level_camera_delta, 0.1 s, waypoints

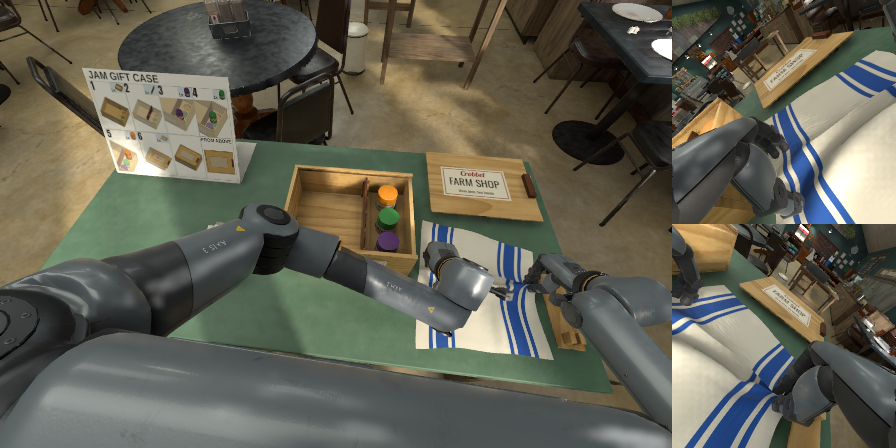R 476 626 225, 0 100 -1, 13 1 99, 0, tips 17 33 124, 24 48 124, 6 48 124, -14 42 56. L 257 642 260, -1 100 -1, -15 -1 -99, 60, tips 17 -9 123, 27 -85 124, 6 -86 125, -13 -40 66. Base. Head 8 58. Camera 666, 0 85 53, 100 0 0

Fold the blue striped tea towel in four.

R500500500502500500500t505535484i499482492m500486491r500500500 L500507500500500500499t500500500i500500500m500500500r500500500 B500500500 E496500
